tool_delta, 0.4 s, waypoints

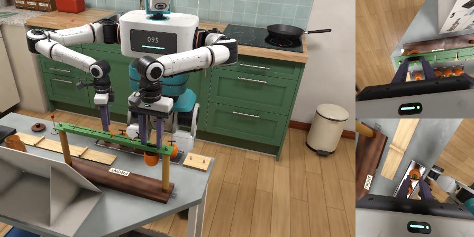R -282 713 1066, 0 100 0, -5 0 100, 30. L -66 587 782, 0 100 0, -95 0 30, 43. Base. Camera 806, 2 53 85, 100 -3 0

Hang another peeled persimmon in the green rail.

R500500472500500500497 B500500500
